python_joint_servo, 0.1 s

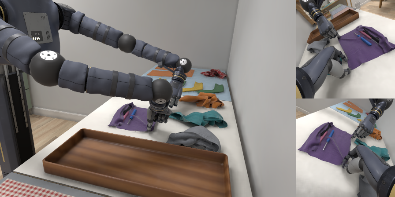R joints 66 10 -71 38 105 -75 -66, 596 -35 21, -24 4 -97, 5 100 3, 0, tips 15 41 123, 18 54 125, 6 45 63, -10 43 56, -22 42 51. L joints 68 19 -73 31 112 -83 -82, 604 163 22, -24 -3 -97, 0 100 -4, 14, tips 15 -26 124, 15 -68 125, 6 -43 74, -10 -40 66, -22 -40 58. Torso joints 658. Base. Camera 781 -744 401, -25 91 -34, 96 28 4
right.servo_j([1.144, 0.177, -1.234, 0.664, 1.835, -1.303, -1.157])
right.gripper.move(0.000)
right.move_thumb(0.015, 0.041, 0.123)
right.move_index(0.018, 0.054, 0.125)
right.move_middle(0.006, 0.045, 0.063)
right.move_ring(-0.010, 0.043, 0.056)
right.move_little(-0.022, 0.042, 0.051)
left.servo_j([1.180, 0.331, -1.277, 0.544, 1.960, -1.457, -1.430])
left.gripper.move(0.014)
left.move_thumb(0.015, -0.026, 0.124)
left.move_index(0.015, -0.068, 0.125)
left.move_middle(0.006, -0.043, 0.074)
left.move_ring(-0.010, -0.040, 0.066)
left.move_little(-0.022, -0.040, 0.058)
torso.move(0.658)
base.move(0.000, 0.000, 0.000)

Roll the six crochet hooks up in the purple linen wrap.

right.servo_j([1.143, 0.179, -1.234, 0.670, 1.834, -1.301, -1.154])
right.move_thumb(0.017, 0.054, 0.118)
right.move_index(0.019, 0.041, 0.119)
right.move_little(-0.021, 0.041, 0.052)
left.servo_j([1.182, 0.409, -1.293, 0.688, 1.960, -1.394, -1.337])
left.gripper.move(0.015)
